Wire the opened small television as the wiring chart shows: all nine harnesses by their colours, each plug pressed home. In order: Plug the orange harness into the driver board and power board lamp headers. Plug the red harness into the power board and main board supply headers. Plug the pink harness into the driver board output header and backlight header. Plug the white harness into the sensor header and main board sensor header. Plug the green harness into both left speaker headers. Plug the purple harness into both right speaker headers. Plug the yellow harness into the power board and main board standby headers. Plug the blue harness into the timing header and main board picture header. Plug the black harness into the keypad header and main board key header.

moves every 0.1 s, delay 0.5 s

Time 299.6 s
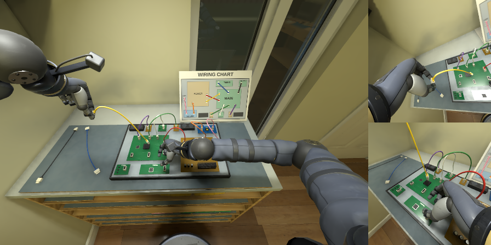C546 R477632326445581479464500593017t515524624i516569625m506543574r490540566l478539560e593592305 L431570329500600500537500407005t515468624i516441626m507455563r490457556l478458551e374550271

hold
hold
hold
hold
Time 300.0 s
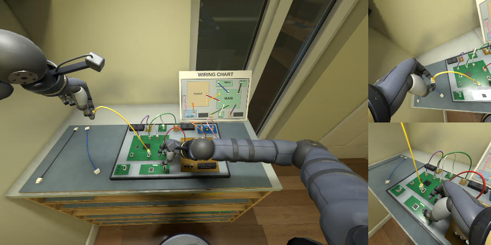C546 R477632326445581479464500593017t515524624i516569625m506543574r490540566l478539560e593592305 L431570329500600500537500407005t515468624i516441626m507455563r490457556l478458551e374550271

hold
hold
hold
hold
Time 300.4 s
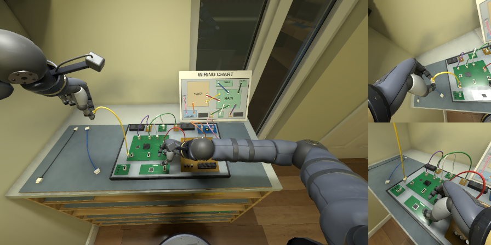C546 R477632326445581479464500593017t515524624i516569625m506543574r490540566l478539560e593592305 L431570329500600500537500407005t515468624i516441626m507455563r490457556l478458551e374550271

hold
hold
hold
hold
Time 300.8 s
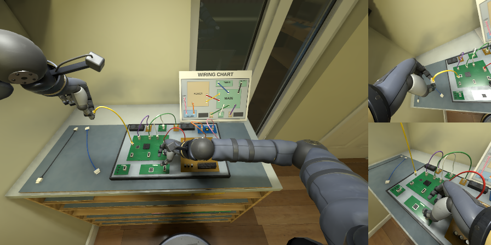C546 R477632326445581479464500593017t515524624i516569625m506543574r490540566l478539560e593592305 L431570329500600500537500407005t515468624i516441626m507455563r490457556l478458551e374550271

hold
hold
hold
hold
